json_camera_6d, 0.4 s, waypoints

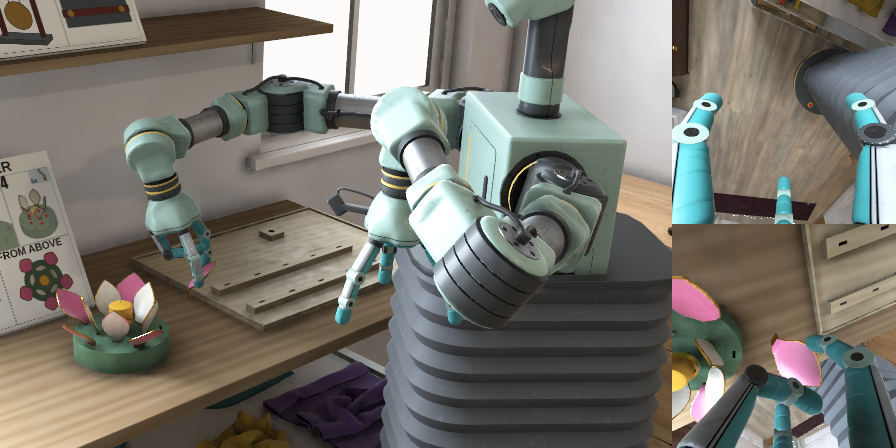R -253 82 1844, 23 89 39, 97 -20 -13, 55, tips 0 28 103, 33 18 148, -35 18 149. L 76 99 1375, -6 93 35, -11 -36 93, 142, tips 0 82 147, 71 -41 147, -71 -41 147. Base. Camera 862, 6 -93 -35
{"right": {"position": [-0.253, 0.082, 1.844], "rotation": [0.036, -0.408, 0.912, 0.972, -0.199, -0.127], "gripper": 0.055, "thumb": [0.000, 0.028, 0.103], "index": [0.033, 0.018, 0.148], "middle": [-0.035, 0.018, 0.149]}, "left": {"position": [0.076, 0.099, 1.375], "rotation": [-0.993, -0.014, -0.120, -0.107, -0.357, 0.928], "gripper": 0.142, "thumb": [0.000, 0.082, 0.147], "index": [0.071, -0.041, 0.147], "middle": [-0.071, -0.041, 0.147]}, "base": [0.000, 0.000, 0.000]}

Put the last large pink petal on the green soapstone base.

{"right": {"position": [-0.282, 0.113, 1.792], "rotation": [-0.329, -0.320, 0.889, 0.929, -0.281, 0.243], "gripper": 0.040, "thumb": [0.000, 0.028, 0.103], "index": [0.027, 0.016, 0.147], "middle": [-0.029, 0.016, 0.148]}, "left": {"position": [0.076, 0.100, 1.374], "rotation": [-0.993, -0.015, -0.120, -0.107, -0.357, 0.928], "gripper": 0.142, "thumb": [0.000, 0.082, 0.147], "index": [0.071, -0.041, 0.147], "middle": [-0.071, -0.041, 0.147]}, "base": [0.000, 0.000, 0.000]}
